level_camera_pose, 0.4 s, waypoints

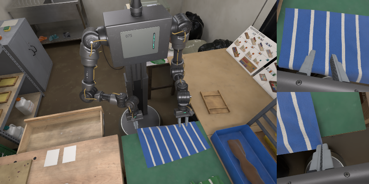R -52 985 482, 9 92 -38, -97 0 -23, 2. L 269 933 467, 6 87 -49, -99 0 -13, 36. Base. Camera 1864, -3 77 63, 100 4 0
R487746370509592462403500477002 L567733367506587451401500487036 B500500500

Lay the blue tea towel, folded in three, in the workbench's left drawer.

R487746370508592462403500477000 L550733352505582443400500491036
